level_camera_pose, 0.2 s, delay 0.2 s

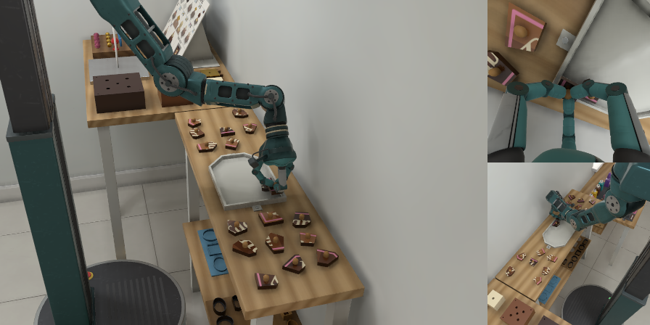R 106 822 1154, 0 100 1, -25 -1 97, 8, tips 0 -14 135, 10 6 135, -10 6 135. Base. Camera 856, 1 54 84, 100 -3 0
R527706538500600501475499597008t500500500i500500500m500500500 B500500500

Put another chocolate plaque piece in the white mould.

R526707539500600501476500597000t500505497i490495493m510495493
